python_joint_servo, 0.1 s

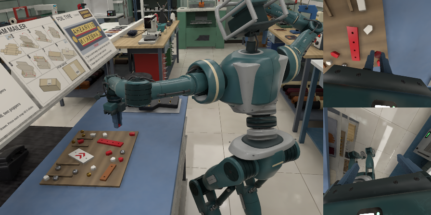R joints 148 67 -107 112 -54 115 -130, 312 -310 321, 0 0 -100, 0 -100 0, 110. L joints 62 110 -70 111 96 -81 37, 272 534 65, -1 1 -100, 56 -83 -1, 17. Torso joints 320. Base. Camera -787 800 646, 82 -38 -43, -44 -90 -5
right.servo_j([2.589, 1.162, -1.869, 1.957, -0.936, 2.004, -2.263])
right.gripper.move(0.110)
left.servo_j([1.078, 1.914, -1.225, 1.942, 1.671, -1.406, 0.648])
left.gripper.move(0.017)
torso.move(0.320)
base.move(0.000, 0.000, 0.000)

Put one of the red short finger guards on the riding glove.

left.servo_j([1.075, 1.748, -1.121, 1.897, 1.633, -1.512, 0.600])
left.gripper.move(0.009)
